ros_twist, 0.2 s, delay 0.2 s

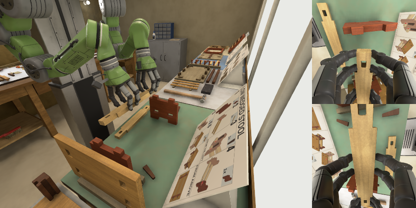R 373 -130 203, 25 7 -97, -97 9 -24, 42, tips 18 -28 147, 18 29 147, -18 29 147, -18 -29 147. L 386 17 201, 21 -16 -96, 97 -9 23, 23, tips 19 19 145, 18 -20 146, -18 -20 147, -18 19 146. Base. Camera 699 -485 485, -42 74 -52, 88 47 -4

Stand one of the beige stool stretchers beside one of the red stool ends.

right_twist: {linear: {x: 0.000, y: 0.000, z: 0.000}, angular: {x: 0.00, y: 0.00, z: 0.00}}
right_gripper: {position: 0.022}
right_thumb: {thumb_x: 0.000, thumb_y: 0.008, thumb_z: -0.006}
right_index: {index_x: 0.000, index_y: -0.014, index_z: -0.011}
right_middle: {middle_x: 0.000, middle_y: -0.014, middle_z: -0.011}
right_ring: {ring_x: 0.000, ring_y: 0.013, ring_z: -0.011}
left_twist: {linear: {x: 0.003, y: -0.002, z: 0.001}, angular: {x: 0.02, y: 0.00, z: 0.00}}
left_gripper: {position: 0.008}
left_thumb: {thumb_x: 0.000, thumb_y: 0.073, thumb_z: 0.048}
left_index: {index_x: 0.000, index_y: -0.093, index_z: 0.077}
left_middle: {middle_x: 0.000, middle_y: -0.103, middle_z: 0.090}
left_ring: {ring_x: 0.000, ring_y: 0.099, ring_z: 0.082}
cmd_vel: {linear: {x: 0.000, y: 0.000}, angular: {z: 0.00}}
